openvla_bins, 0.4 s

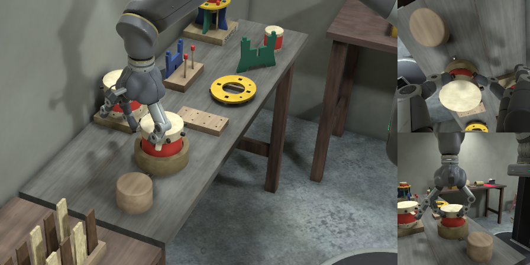R -132 -3 1562, -3 81 58, -67 -45 59, 52, tips 0 -39 167, 30 114 165, 0 36 169, -30 114 165. Camera 1021, 3 -81 -58

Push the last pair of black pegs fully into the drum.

128 128 128 128 128 128 100 128 126 128 128 133 124 128 131 128 128 134 123
